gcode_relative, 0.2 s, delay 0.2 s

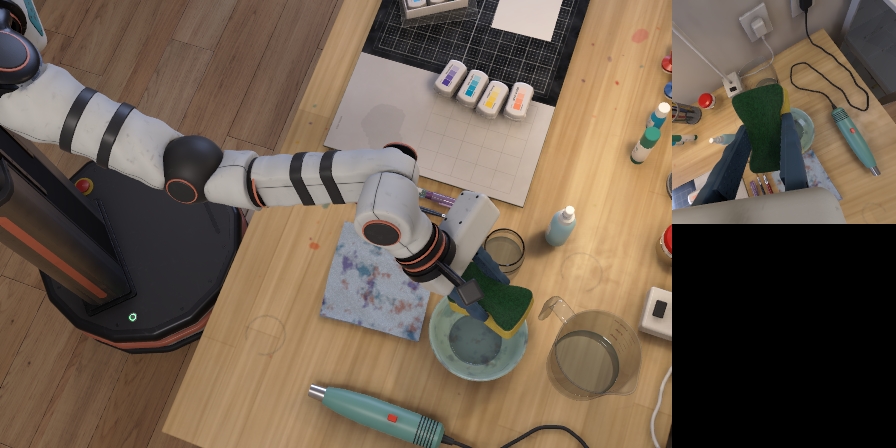R 498 -650 290, 34 -56 -76, -85 -53 0, 41. Camera 302 -843 1351, 7 33 -94, 91 -41 -8

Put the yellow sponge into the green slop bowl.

G91 G1 X0.0 Y-0.1 Z0.6 A-0.3 B0.4 C-0.2 S39.2
